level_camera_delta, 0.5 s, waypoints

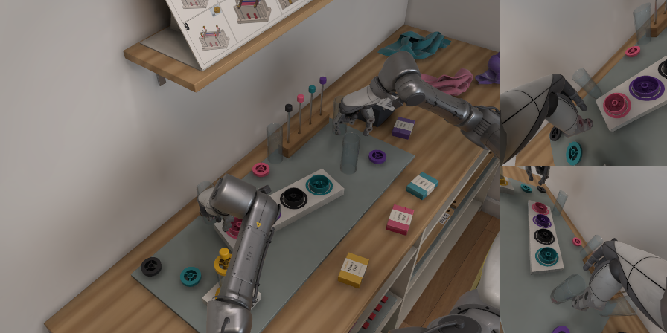R 240 919 1083, 0 100 0, -98 0 17, 41, tips 12 11 134, 16 90 136, 7 47 80, -11 44 71. L -130 948 787, 0 100 0, 56 0 -83, 9, tips 16 -33 134, 17 -68 136, 7 -47 81, -11 -44 71. Base. Camera 1084, -4 69 72, 100 6 0

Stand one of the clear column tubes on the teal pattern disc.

R500526500500500500492t501505500i500493500m500500499r500500500 L500500500500500500499t500500500i500501500m500501500r500500500 B500500500
